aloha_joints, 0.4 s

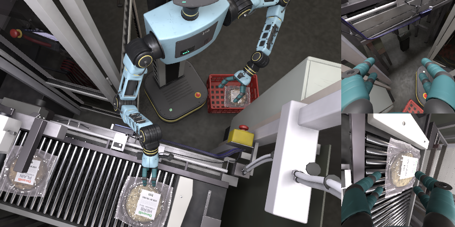R joints 15 34 10 123 13 -102 32, 506 -437 983, 58 -38 -72, 60 -40 69, 68, tips 19 -42 131, 19 42 131, -19 42 131, -19 -42 131. L joints -9 72 -27 132 92 -31 30, 335 109 834, 22 -79 -57, -98 -17 -14, 95, tips 18 55 131, 19 -56 131, -19 -55 131, -19 55 131. Torso joints 656. Camera 525 -363 2010, -20 12 -97, 49 87 1
[-0.159, 1.255, -0.479, 2.310, 1.599, -0.550, 0.516, 0.85, 0.018, 0.055, 0.131, 0.019, -0.056, 0.131, -0.019, -0.055, 0.131, -0.019, 0.055, 0.131, 0.269, 0.586, 0.176, 2.141, 0.226, -1.783, 0.551, 0.61, 0.019, -0.042, 0.131, 0.019, 0.042, 0.131, -0.019, 0.042, 0.131, -0.019, -0.042, 0.131, 0.656]

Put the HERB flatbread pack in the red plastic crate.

[-0.159, 1.255, -0.479, 2.310, 1.598, -0.550, 0.517, 0.84, 0.018, 0.055, 0.131, 0.019, -0.055, 0.131, -0.019, -0.055, 0.132, -0.019, 0.055, 0.131, 0.261, 0.597, 0.205, 2.124, 0.244, -1.766, 0.532, 0.61, 0.019, -0.041, 0.131, 0.019, 0.042, 0.131, -0.019, 0.042, 0.131, -0.019, -0.042, 0.131, 0.656]
